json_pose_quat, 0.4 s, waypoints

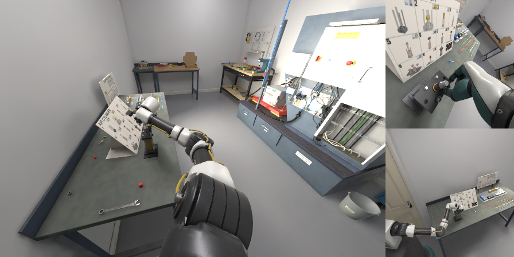R 457 -661 1039, 1 0 -100, 69 -72 1, 4, tips 17 33 125, 16 59 126, 7 45 70, -10 42 62, -21 40 56. Base. Head -74 35. Camera 22 -92 1510, 21 -79 -58, -96 -27 1
{"arm": {"position": [0.457, -0.661, 1.039], "rotation": [0.002, 0.928, 0.372, 0.005], "gripper": 0.004, "thumb": [0.017, 0.033, 0.125], "index": [0.016, 0.059, 0.126], "middle": [0.007, 0.045, 0.070], "ring": [-0.010, 0.042, 0.062], "little": [-0.021, 0.040, 0.056]}, "base": [0.000, 0.000, 0.000], "head": [-1.300, 0.608]}

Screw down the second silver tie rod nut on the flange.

{"arm": {"position": [0.457, -0.662, 1.039], "rotation": [0.002, 0.928, 0.371, 0.005], "gripper": 0.006, "thumb": [0.007, 0.033, 0.124], "index": [0.026, 0.060, 0.126], "middle": [0.007, 0.045, 0.069], "little": [-0.021, 0.041, 0.056]}, "head": [-1.299, 0.608]}
